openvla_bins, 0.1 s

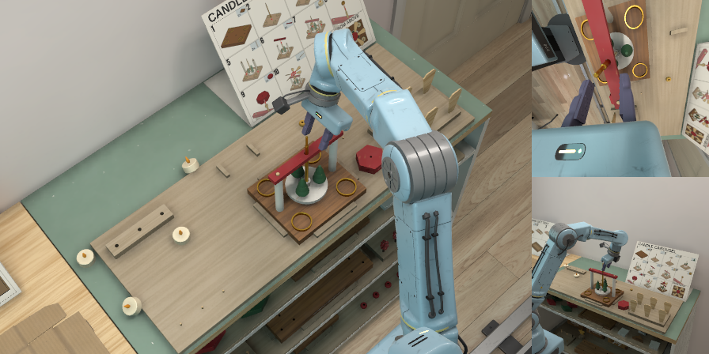R 88 -95 1473, -22 70 68, -64 -63 44, 40. Base. Camera 1400, -5 -54 -84

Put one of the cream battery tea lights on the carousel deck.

110 134 124 128 128 128 182 128 128 128
